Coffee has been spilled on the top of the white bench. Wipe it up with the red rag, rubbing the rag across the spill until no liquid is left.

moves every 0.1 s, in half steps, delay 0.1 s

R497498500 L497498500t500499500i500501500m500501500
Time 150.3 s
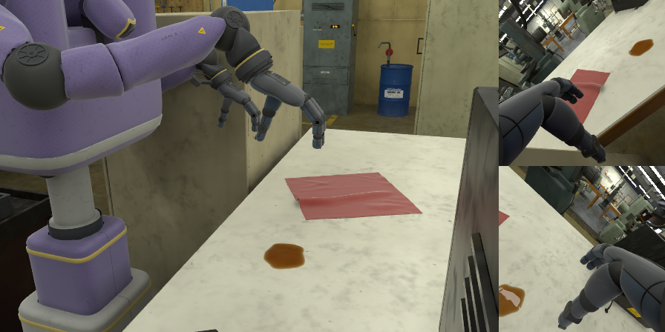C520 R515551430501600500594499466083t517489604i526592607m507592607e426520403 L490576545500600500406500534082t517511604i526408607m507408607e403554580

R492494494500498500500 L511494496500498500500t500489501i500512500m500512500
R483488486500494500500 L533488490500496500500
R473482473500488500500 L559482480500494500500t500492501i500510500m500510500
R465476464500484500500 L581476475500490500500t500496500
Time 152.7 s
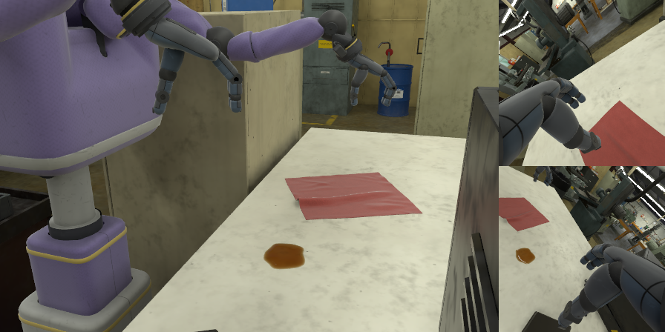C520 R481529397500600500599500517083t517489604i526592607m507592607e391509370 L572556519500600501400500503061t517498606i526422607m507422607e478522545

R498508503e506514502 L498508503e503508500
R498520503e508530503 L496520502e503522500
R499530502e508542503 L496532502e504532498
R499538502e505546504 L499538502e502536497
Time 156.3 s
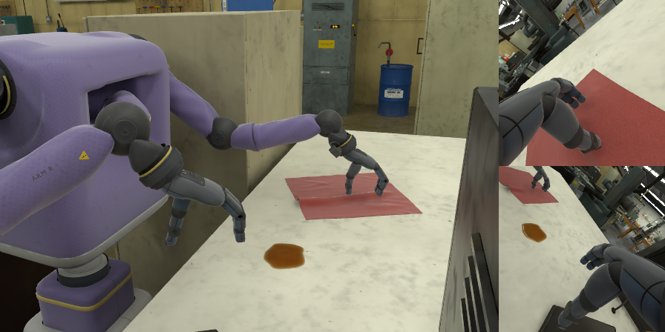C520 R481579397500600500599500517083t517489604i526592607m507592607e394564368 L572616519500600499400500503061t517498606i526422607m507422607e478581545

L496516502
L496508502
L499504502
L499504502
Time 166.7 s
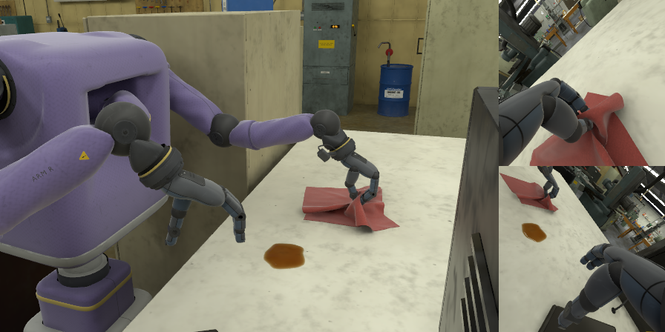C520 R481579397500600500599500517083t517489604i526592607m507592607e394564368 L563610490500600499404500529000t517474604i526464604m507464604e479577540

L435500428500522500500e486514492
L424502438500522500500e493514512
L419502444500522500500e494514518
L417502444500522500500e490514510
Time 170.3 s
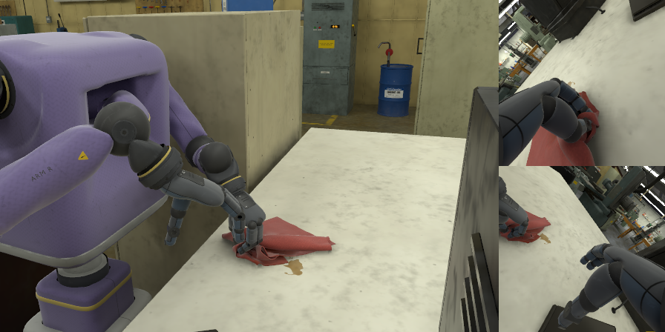C520 R480579397500600500599500517083t517489604i526592607m507592607e394564368 L496619455500600500424500565000t517474604i526464604m507464604e463594543

L585506447500490500500
L592506438500490500500
L590504438500490500500
L574504459498490499500
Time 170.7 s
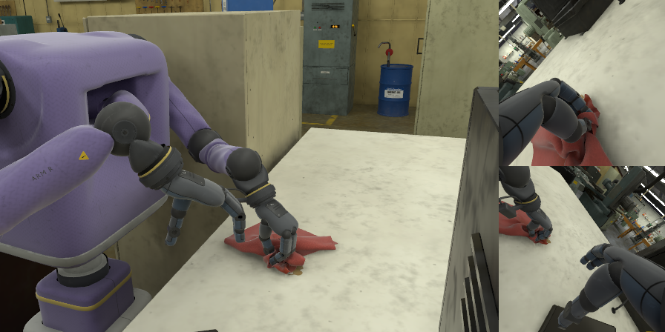C520 R481579397500600500599500517083t517489604i526592607m507592607e394564369 L513619442499600500420499560000t517474604i526464604m507464604e468585530

L554504484500490497500
L522504517500490497500
L491504544498490499500
R499496504 L457504568500490500500
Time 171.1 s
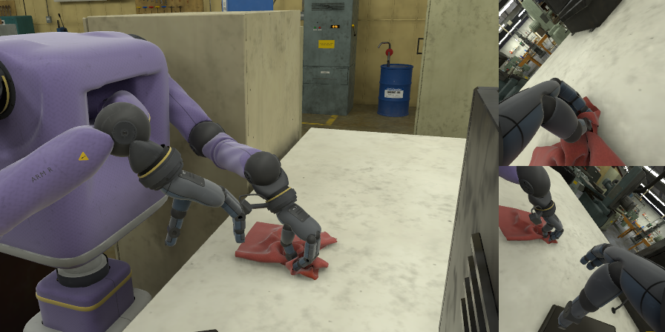C520 R481579397500600500599500517083t517489604i526592607m507592607e394564369 L521619440500600500416500554000t517474604i526464604m507464604e470578521

L428504581502492501500
L417504582502492501500
L418506581500490500500
L440506570502490501500
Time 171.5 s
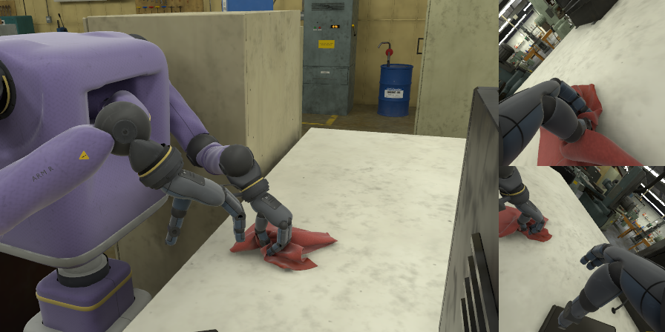C520 R481579397500600500599500517083t517489604i526592607m507592607e394564369 L508619455500600499413500549000t517474604i526464604m507464604e465590537

L468506556502490501500
L506506531502490501500
L538506504503490500500
L567506474503490500500
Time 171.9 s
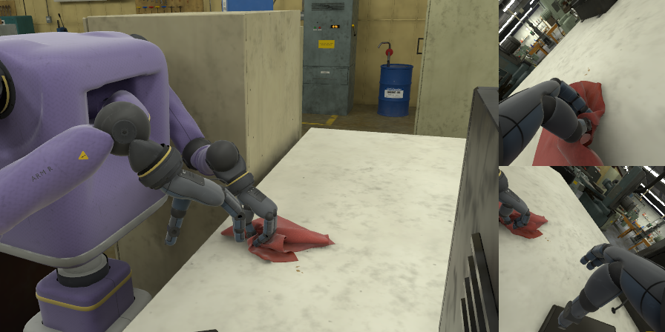C520 R480579397500600500599500517083t517489604i526592607m507592607e394564369 L504620463499600499409500543000t517474604i526464604m507464604e461596545

L585506447500490500500
L592506435500490500500
L590504438500490500500
L574504459498490499500
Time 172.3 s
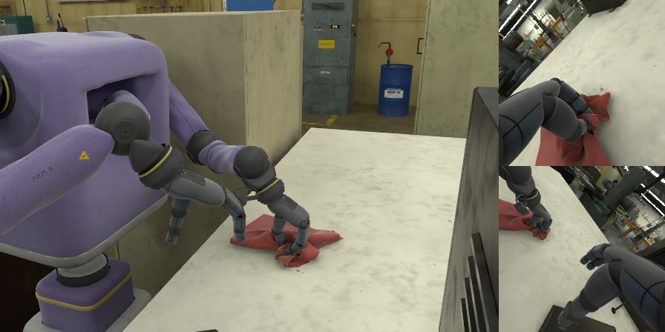C520 R481579397500600500599500517083t517489604i526592607m507592607e394564369 L521620451499600500407499536000t517474604i526464604m507464604e467587531

L552502485500490497500
L522504517500490497500
L492504542498490499500
L457504568500490500500
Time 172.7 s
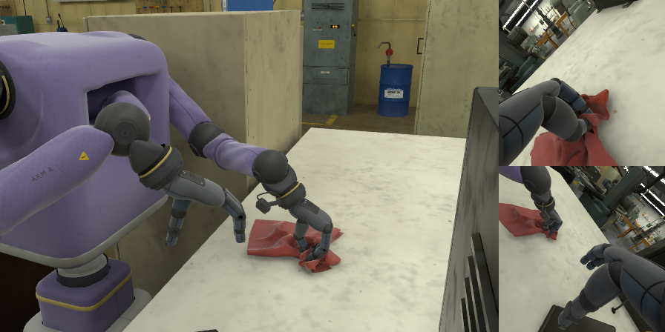C520 R481579397500600500599500517083t517489604i526592607m507592607e394564369 L529620449499600500405500530000t517474604i526464604m507464604e470579522

L428506581500490500500
L414506585502490501500
L417506582502490501500
L441506571503490500500
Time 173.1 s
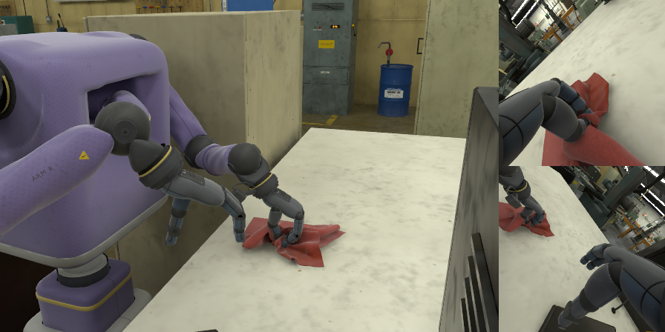C520 R481579397500600500599500517083t517489604i526592607m507592607e394564369 L515620464500600499403500523000t517473604i526464604m507464604e464592537

L468506556503492500500
L504506531502490501500
L536506503502490501500
L567506474502490501500
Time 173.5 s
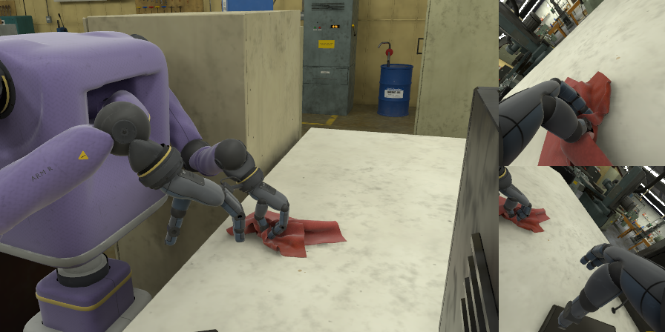C520 R480579397500600500599500517083t517489604i526592607m507592607e394564369 L511620472500600499401500517000t517474604i526464604m507464604e459597545

L585506447500490500500
L591506437500490500500
L587504436501490498500
L567504451500488497500
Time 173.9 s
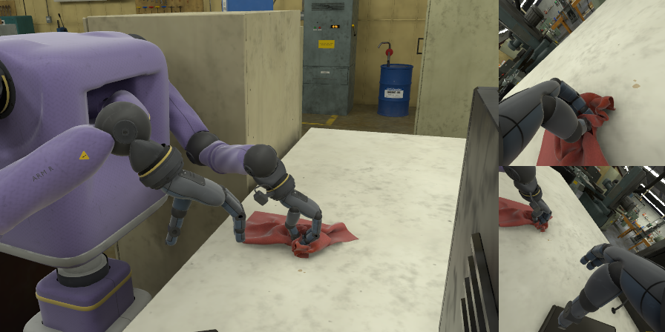C520 R481579397500600500599500517083t517489604i526592607m507592607e394564369 L529620460499600500401499511000t517474604i526464604m507464604e466587531

L543504468498490499500
L520502488498494499500
hold
L502504504
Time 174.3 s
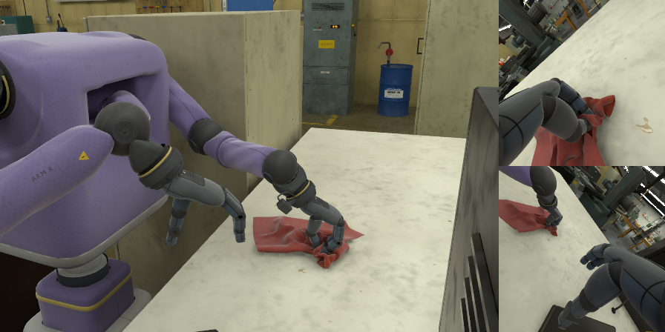C520 R481579397500600500599500517083t517489604i526592607m507592607e394564369 L536620453499600500400499506000t517474604i526464604m507464604e470576518

hold
hold
L499504504
L498504503500500500500
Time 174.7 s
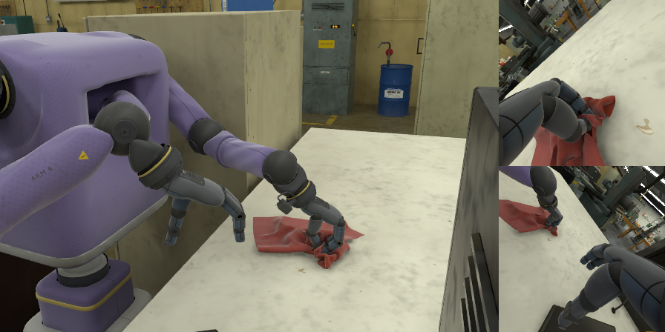C520 R480579397500600500599500517083t517489604i526592607m507592607e394564369 L537620453500600500400500506000t517474604i526464604m507464604e470575518

L486504489500510500500
L472504470500520500500
L457504451499528502500
L446506439499534502500
